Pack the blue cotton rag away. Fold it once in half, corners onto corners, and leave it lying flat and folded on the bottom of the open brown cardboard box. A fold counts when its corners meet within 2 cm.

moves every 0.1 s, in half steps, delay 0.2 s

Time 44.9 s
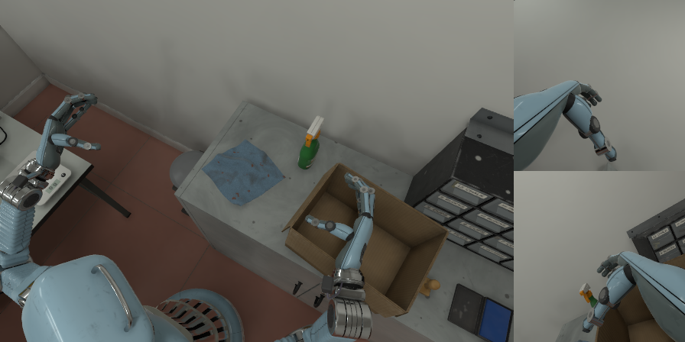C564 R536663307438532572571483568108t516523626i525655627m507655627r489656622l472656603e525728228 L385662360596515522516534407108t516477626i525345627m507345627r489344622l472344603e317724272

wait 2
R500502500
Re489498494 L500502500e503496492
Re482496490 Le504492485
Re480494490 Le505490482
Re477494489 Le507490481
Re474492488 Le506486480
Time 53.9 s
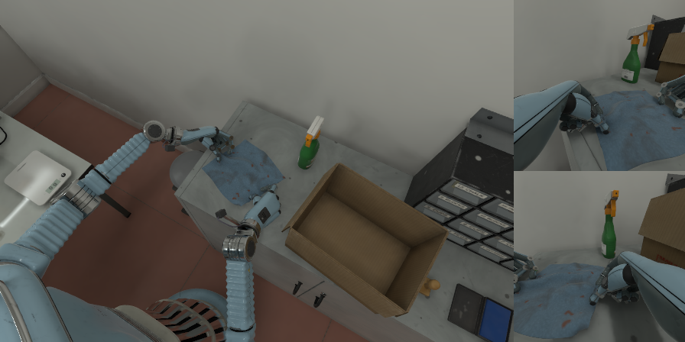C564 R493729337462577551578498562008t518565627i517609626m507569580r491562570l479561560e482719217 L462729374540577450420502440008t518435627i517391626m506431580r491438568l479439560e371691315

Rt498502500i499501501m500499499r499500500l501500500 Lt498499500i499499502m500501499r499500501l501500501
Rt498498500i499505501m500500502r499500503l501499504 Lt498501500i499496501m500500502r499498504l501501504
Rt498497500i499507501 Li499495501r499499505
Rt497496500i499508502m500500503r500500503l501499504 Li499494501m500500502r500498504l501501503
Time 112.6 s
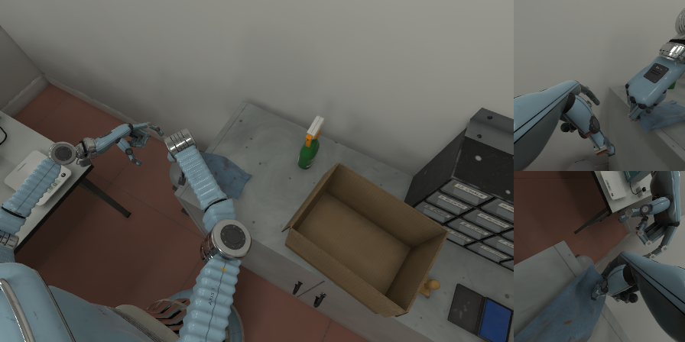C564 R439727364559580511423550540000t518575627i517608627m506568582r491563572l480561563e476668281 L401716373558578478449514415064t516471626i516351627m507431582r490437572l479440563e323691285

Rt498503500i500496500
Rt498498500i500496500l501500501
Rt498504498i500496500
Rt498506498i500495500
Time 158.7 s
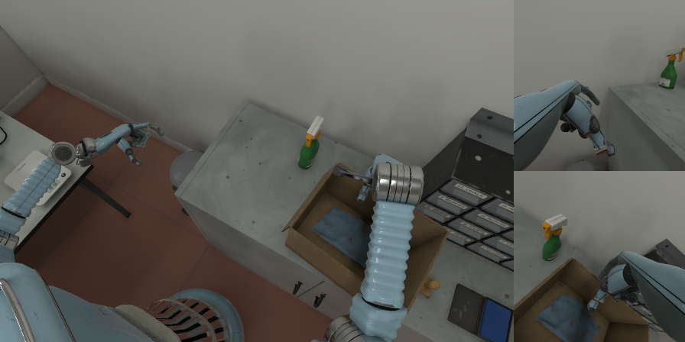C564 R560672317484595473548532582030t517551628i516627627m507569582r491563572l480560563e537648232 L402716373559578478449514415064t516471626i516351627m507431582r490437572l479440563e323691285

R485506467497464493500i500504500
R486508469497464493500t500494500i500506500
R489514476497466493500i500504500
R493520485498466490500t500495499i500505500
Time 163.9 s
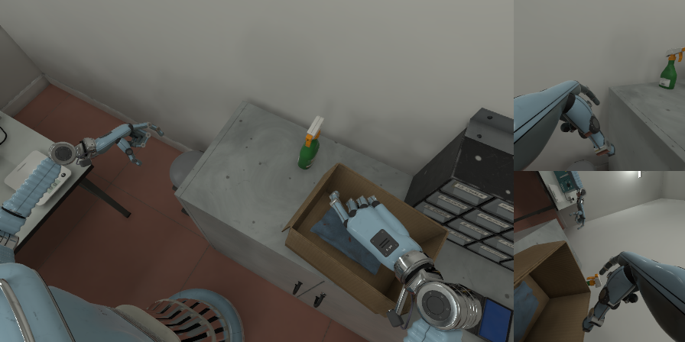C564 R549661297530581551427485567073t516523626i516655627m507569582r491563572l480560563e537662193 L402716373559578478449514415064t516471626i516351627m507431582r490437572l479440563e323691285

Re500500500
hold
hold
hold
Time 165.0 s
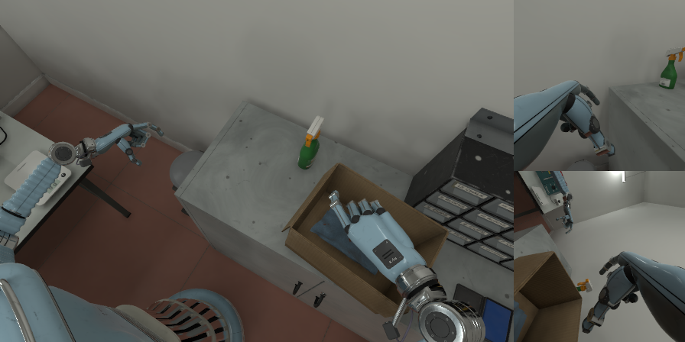C564 R547655294525579555430476567074t516522626i516655627m507569582r491563572l480560563e536662189 L401716373558578478449514415064t516471626i516351627m507431582r490437572l479440563e323691284

done
